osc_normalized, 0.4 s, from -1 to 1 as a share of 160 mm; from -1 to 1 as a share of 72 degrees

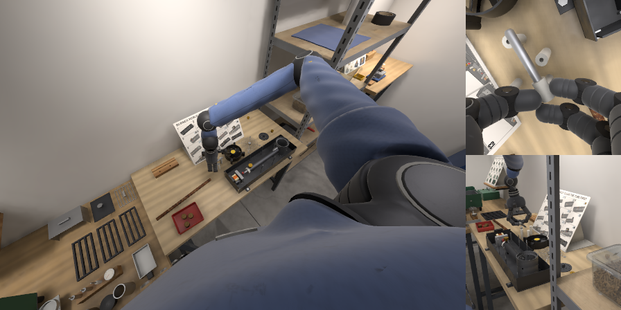R 629 -121 917, 14 2 -99, -95 27 -13, 0, tips 0 -13 157, 15 15 161, -15 2 156. Base. Head -24 55. Camera 124 -35 1726, 52 -23 -82, -41 -91 0

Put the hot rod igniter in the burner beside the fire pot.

[-0.148, -0.607, 0.139, 0.014, -0.074, -0.007, 1.00, 0.000, 0.000, 0.000, 0.000, 0.000, 0.000, 0.000, 0.000, 0.000, 0.000, 0.000, 0.000, 0.000, 0.000]
